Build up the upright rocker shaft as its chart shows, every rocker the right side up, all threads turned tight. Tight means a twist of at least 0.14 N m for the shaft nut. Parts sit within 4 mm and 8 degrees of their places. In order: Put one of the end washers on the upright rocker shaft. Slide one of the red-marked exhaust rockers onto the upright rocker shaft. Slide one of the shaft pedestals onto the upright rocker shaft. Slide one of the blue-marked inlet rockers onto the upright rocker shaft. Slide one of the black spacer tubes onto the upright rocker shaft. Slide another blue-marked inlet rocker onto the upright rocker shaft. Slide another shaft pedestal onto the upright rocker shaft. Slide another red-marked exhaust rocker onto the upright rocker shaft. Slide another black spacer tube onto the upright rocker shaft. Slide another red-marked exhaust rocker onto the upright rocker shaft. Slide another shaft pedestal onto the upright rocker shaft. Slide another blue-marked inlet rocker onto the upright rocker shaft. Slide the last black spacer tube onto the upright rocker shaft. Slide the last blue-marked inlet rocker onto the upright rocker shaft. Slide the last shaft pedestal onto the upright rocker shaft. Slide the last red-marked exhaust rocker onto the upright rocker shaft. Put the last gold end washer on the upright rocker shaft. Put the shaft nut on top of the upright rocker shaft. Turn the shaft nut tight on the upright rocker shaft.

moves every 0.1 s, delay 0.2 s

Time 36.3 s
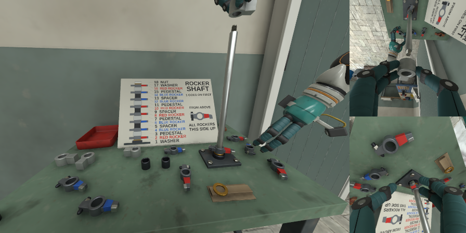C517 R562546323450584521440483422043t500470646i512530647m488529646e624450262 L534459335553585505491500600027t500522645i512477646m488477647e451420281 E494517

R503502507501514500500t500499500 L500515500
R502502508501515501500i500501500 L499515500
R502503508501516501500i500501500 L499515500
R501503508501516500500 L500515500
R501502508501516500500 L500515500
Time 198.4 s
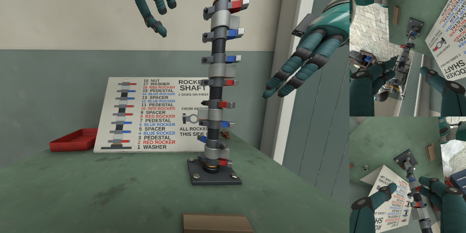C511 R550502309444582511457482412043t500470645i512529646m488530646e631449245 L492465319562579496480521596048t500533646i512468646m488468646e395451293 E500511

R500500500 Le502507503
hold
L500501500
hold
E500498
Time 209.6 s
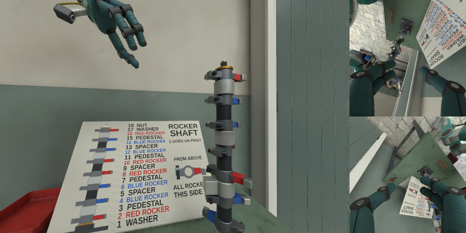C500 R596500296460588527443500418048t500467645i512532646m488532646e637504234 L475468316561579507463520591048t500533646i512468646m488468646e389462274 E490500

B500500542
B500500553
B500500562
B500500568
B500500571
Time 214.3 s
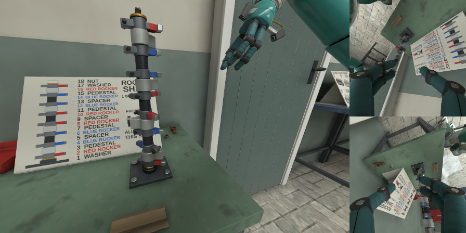C517 R538492338452588499502500400048t500467645i512532646m488532646e608497311 L428460284545579542417520553048t500533646i512468646m488468646e382454200 E454517

hold
R493509504500497499500t500505500i500495500m500495500e503495499
R486520509500494498500
R479528514501492496500t500505500i500495500
R474534517501490496500
R471538519501489496500t500509498i500494499m500494499
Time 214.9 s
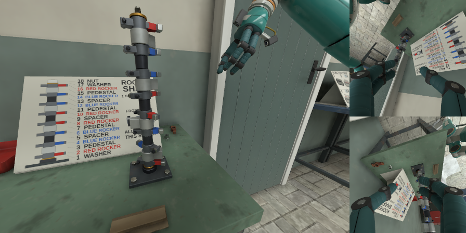C517 R534498340454589496508499400040t500471645i512528646m488528646e607495312 L428460284545579542417520553048t500533646i512468646m488468646e382454200 E454517

R470540520502488495500t500503500i500498500m500498500
R469540520502488495500t500498500i500501500m500500501
R469540519502488496500t500496501m500502501
R469541519502488496500m500501500
R469541520503488496500
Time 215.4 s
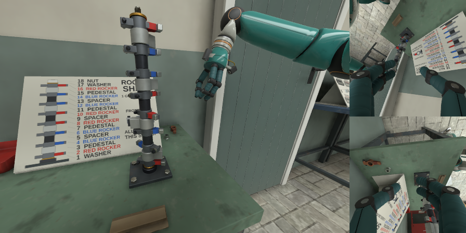C517 R518520351465593488530499405034t500475645i512525646m488526647e599489323 L428460284545579542417520553048t500533646i512468646m488468646e382454200 E454517

R469540520503488496500
R469540519503488496500
R471537518503489497500
R474533515503490497500
R479526511503492497500
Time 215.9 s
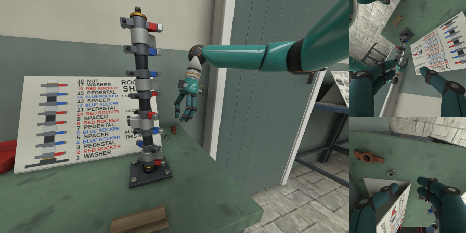C517 R502542361476596485551499414036t500473645i512526646m488526646e580493335 L428460284545579542417520553048t500533646i512468646m488468646e382454200 E454517

R485518508502494498500
R493509505
R498503502
hold
hold
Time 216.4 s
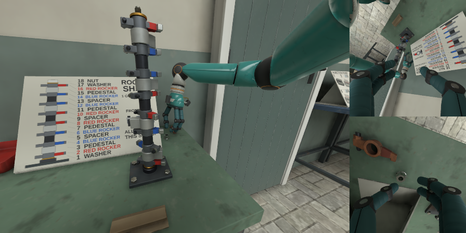C517 R494553366481597485560499420036t500473645i512526646m488526646e570499337 L428460284545579542417520553048t500533646i512468646m488468646e382454200 E454517

R494507502
R489515505
R489517505
R492516504501501500500
R495514502
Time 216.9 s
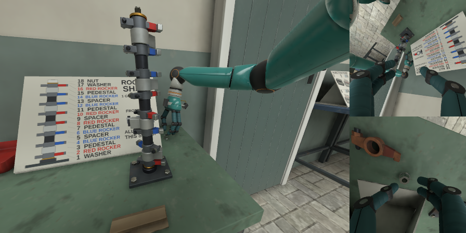C517 R491558368481597485560499420036t500473645i512526646m488526646e565502337 L428460284545579542417520553048t500533646i512468646m488468646e382454200 E454517

R498512500
R500507500
Ri500500501
hold
hold
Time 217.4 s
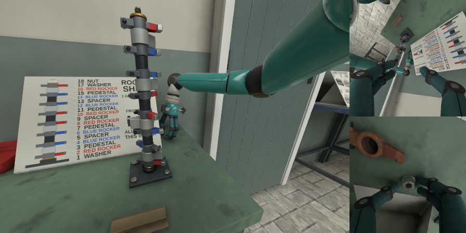C517 R489562368481597486559500419036t500473645i512526646m488526646e564505337 L428460284545579542417520553048t500533646i512468646m488468646e382454200 E454517

Rt500505500i500496501m500495500
hold
Rt500505500m500495500
Rt500505500i500495500m500495500
Rt500505500m500495500
Rt500505500m500495500
Rt500505500i500495500m500495500
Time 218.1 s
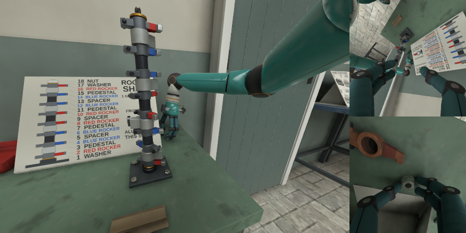C517 R489562368481597486559500419025t500480645i512525646m488519646e564505337 L428460284545579542417520553048t500533646i512468646m488468646e382454200 E454517

Rt500505500m500495500
Rt500505500m500495500
Rt500501500i500496500m500495500
Rt500501499i500500501m500499499
Rt500504498i500497499m500497498
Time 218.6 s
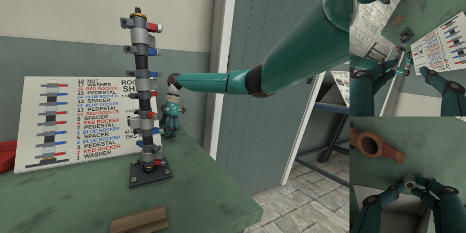C517 R489562368481597486559500419015t500486646i512523646m488513647e564505337 L428460284545579542417520553048t500533646i512468646m488468646e382454200 E454517

Rt500509497i500494499m500495498
Rt500510496i500492498m500493497
Ri500493499m500494498
Rm500494498
R500498501t500507497
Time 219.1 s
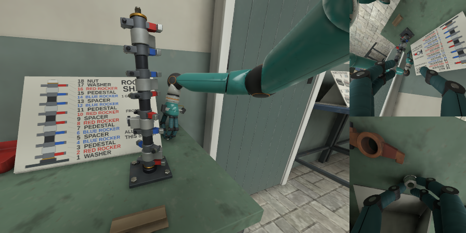C517 R489562368481597486559500419011t500489645i512522646m488512646e564505337 L428460284545579542417520553048t500533646i512468646m488468646e382454200 E454517

R500489501
R501476497i500492498
R503464491500499501500
R505459483500497501500
R508458475500496500500
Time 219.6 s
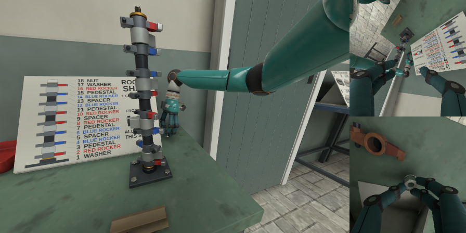C517 R490555367481597486559500420011t500489645i512522646m488512646e566500338 L428460284545579542417520553048t500533646i512468646m488468646e382454200 E454517

R509457470499495500500
R508456469499494500500
R505455471499493500500
R502452475499492500500
R498450480499491500500
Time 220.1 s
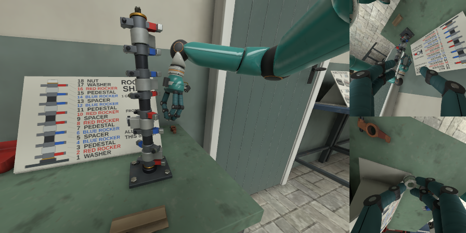C517 R494531353482597485566501425011t500489645i512522646m488512646e574489338 L428460284545579542417520553048t500533646i512468646m488468646e382454200 E454517

R494449484500489500500e487471508
R491448488500488499500e486462508
R490447490499487499500e482461507
R489447491499487500500e479467506
R489448492500487500500e477469505
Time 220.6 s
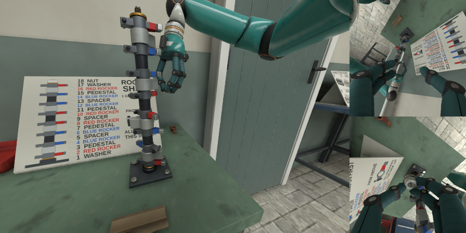C517 R491503343486597481580500440011t500489645i512522646m488512646e567472342 L428460284545579542417520553048t500533646i512468646m488468646e382454200 E454517

R489448491500487500500e475471504
R488447489500487501500e472471502 Le499498499
R487451483500488500500e472472500
R487458473500488500500e476469497
R487467465500489501500e482470495
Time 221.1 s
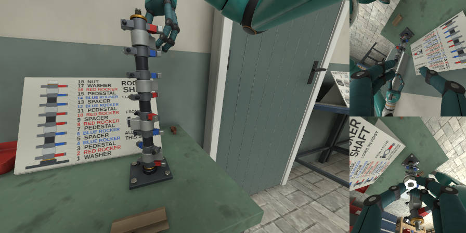C517 R485475338491597478592500461011t500489645i512522646m488512646e552455344 L428460284545579542417520553048t500533646i512468646m488468646e382454200 E454517

R488481460500492500500e483484497
R490491463500494500500i500491497e484493499
R493498471500496500500
R496500482
R499501493
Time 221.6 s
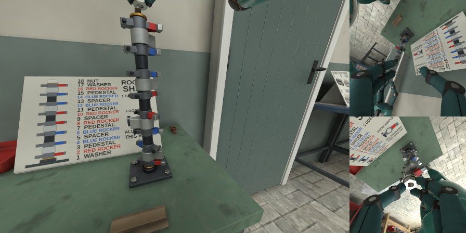C517 R479463319495597477597500477011t500489645i512522646m488512646e543446342 L428460284545579542417520553048t500533646i512468646m488468646e382453200 E454517

R500500499499500501500
hold
R500500500
R500501500
R501502502
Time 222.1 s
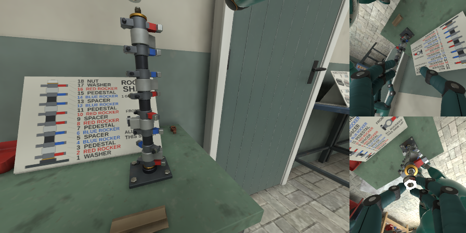C517 R479463315494597477597501478011t500489645i512522646m488511646e543447342 L428460284545579542417520553048t500533646i512468646m488468646e382454200 E454517

R502503503
R503503503
R502504502
R502504502
R501504502
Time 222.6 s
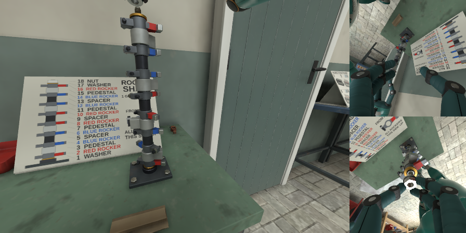C517 R480464316494597476597501478011t500489645i512522646m488511646e545448343 L428460284545579542417520553048t500533646i512468646m488468646e382454200 E454517

R500503501
R500503500
R500503500
R500503500
R500504500
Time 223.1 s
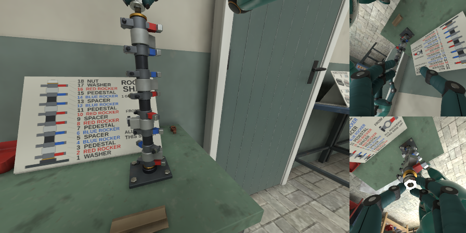C517 R480466317494597476597501478011t500489645i512522646m488511646e546448343 L428460284545579542417520553048t500533646i512468646m488468646e382454200 E454517

R500504500
R500504500
R500503501t500506498
R500499501
hold
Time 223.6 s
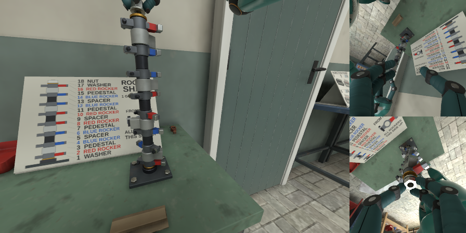C517 R480468317494597476597501478011t500488645i512521646m488511646e546449343 L428460284545579542417520553048t500533646i512468646m488468646e382454200 E454517

hold
hold
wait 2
R500500502500505499500
R500500502500511499500
R500500502500514500500
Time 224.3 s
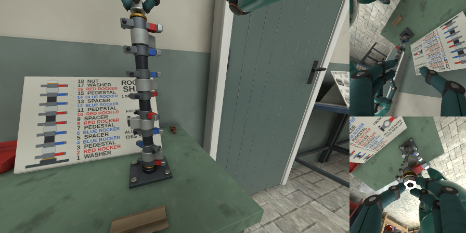C517 R480468317494597477597500475011t500488645i512521646m488511646e546449343 L428460284545579542417520553048t500533646i512468646m488468646e382454200 E454517

R500500502500516500500
R500500502500517500500
R500500502500517500500
R500500502500517501500
R500500502500517501500
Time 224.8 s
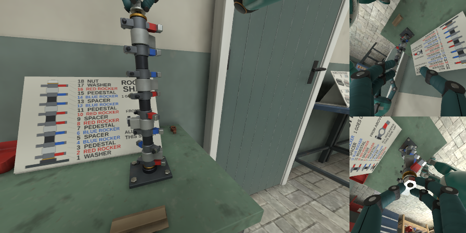C517 R480468317488597479585500448011t500488645i512521646m488511646e550448342 L428460284545579542417520553048t500533646i512468646m488468646e382454200 E454517

R500500502500515500500
R500500501499513500500
R500500501
R500500501500503500500
hold
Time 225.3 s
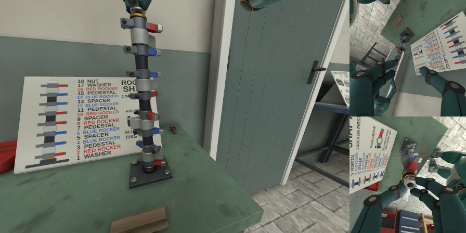C517 R480468317483597482571500429011t500488645i512521646m488511646e553447342 L428460284545579542417520553048t500533646i512468646m488468646e382454200 E454517

hold
Rt500506498i500494499m500496499
Rt500502499i500498499m500499499
Rt500499500i500501500m500501500
Rt500498500i500502500m500502500
Rt500496500i500503500m500503500
Rt500495500i500504500m500504500
Rt500488500i500509500m500513499
Rt500489500i500507501m500512500
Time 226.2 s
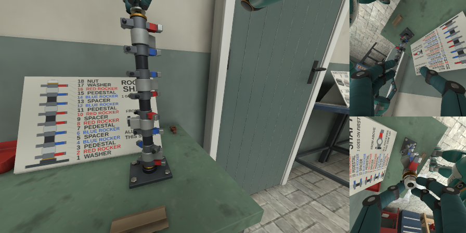C517 R480468318483597483570500428018t500485645i512524646m488515647e553447342 L428460284545579542417520553048t500533646i512468646m488468646e382454200 E454517

Ri500502500m500508500
Ri500497500
Ri500495500
hold
hold
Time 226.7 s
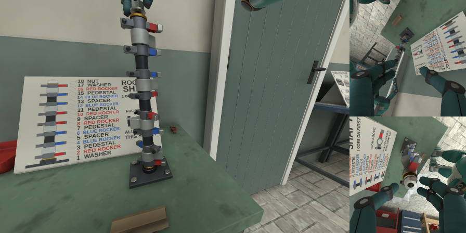C517 R480468318483597483570500428037t500473645i512529646m488526646e553447342 L428460284545579542417520553048t500533646i512468646m488468646e382454200 E454517

hold
hold
R500500499504500496500e492493499
R499500498508500492500
R497500498509500491500e479490499
R498500499508500491500e483487497
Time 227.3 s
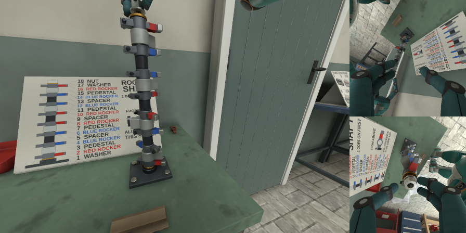C517 R480468317487598487570500429036t500473645i512526646m488526646e550445341 L428460284545579542417520553048t500533646i512468646m488468646e382454199 E454517

R499500499507500493500
R499500499505500496500e491491497
R500500499503500497500
hold
hold
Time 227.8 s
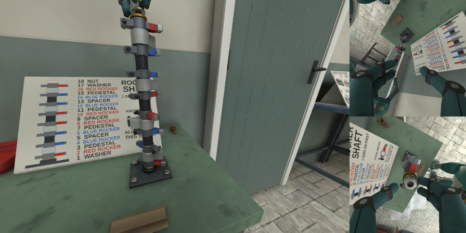C517 R479468317500600499570500429036t500473645i512526646m488526646e543440340 L428460284545579542417520553048t500533646i512468646m488468646e382454200 E454517

hold
R502501501500497501500
R504501501500496500500e507498499
R504500501500497500500e506496498
hold
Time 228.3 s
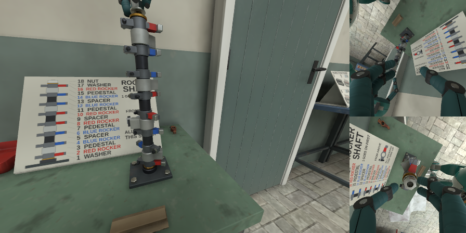C517 R480468317500600500572500430036t500473645i512526646m488526646e544440340 L428460284545579542417520553048t500533646i512468646m488468646e382454200 E454517

hold
hold
R500500500500502500500t500505500i500496500m500496500
R500500500500504500500e502495498
R500500500500503500500t500505500i500496500m500496500
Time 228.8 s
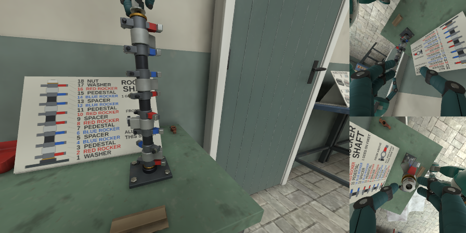C517 R481468317500600500572500431034t500474645i512525646m488525646e545439340 L428460284545579542417520553048t500533646i512468646m488468646e382454200 E454517

Rt500505500i500496500m500496500
Rt500505500i500496500m500496500
Rt500505500i500496500m500496500
Rt500505500i500496500m500496500
R500500500500502500500t500505500i500499500m500496500
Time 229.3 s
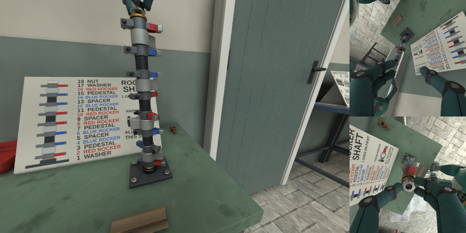C517 R481468317500600500570500429020t500482645i512519646m488519646e546438339 L428460284545579542417520553048t500533646i512468646m488468646e382454200 E454517

R500500500500510500500t500499500i500501500m500496500e502496498
R500500500500520500500t500499500m500496500
R500500500500530500500m500496500
R500500500499538500500t500507498i500496499m500498499
R500500500499545501500t500514495i500491497m500494497e505494497
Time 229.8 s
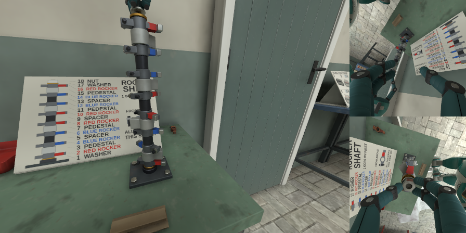C517 R481468317500600500548500412018t500482646i512520647m488514647e547437339 L428460284545579542417520553048t500533646i512468646m488468646e382454200 E454517

R501500500500549500500t500516494i500490497m500492497
R501500499500550500500t500516493i500489496m500491496
R501500498500551500500t500518492i500487496m500489496e504493496
R501500498499551501500t500521490i500486495m500488495
R500499498499551501500t500523488i500484494m500487494
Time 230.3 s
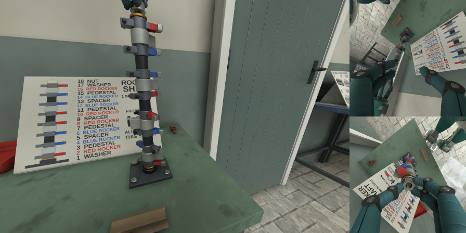C517 R481468318500600500459500409013t500485646i512517646m488513646e549434337 L428460284545579542417520553048t500533646i512468646m488468646e382454200 E454517

R500499497500551500500t500525487i500483493m500486494
R499499497500551500500i500482493e502492496
R498499496500551501500m500488495
R498499496500550501500t500525487m500490496
R497499496499550501500
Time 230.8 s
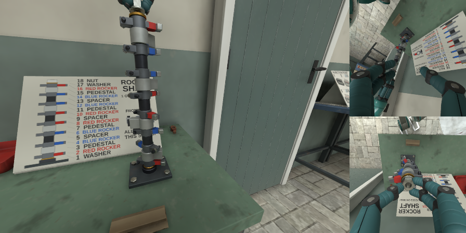C517 R481468318500600501402500483011t500485645i512517646m488509644e550431335 L428460284545579542417520553048t500533646i512468646m488468646e382453200 E454517

R496499496499551501500
R495499497500551501500
R495499497500551501500
R494499498500551501500e501492496
R493499499500551502500e501491495
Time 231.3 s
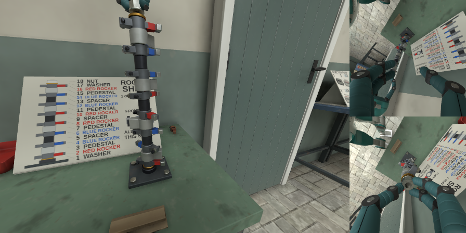C517 R482468318501600500430500571011t500485645i512517646m488510645e551429334 L428460284545579542417520553048t500533646i512468646m488468646e381454200 E454517

R493499499500551502500e500493496
R493499500500551502500e499495497
R493499502500551501500e499495497
R493499502500551501500m500487494
R493499503501548501500
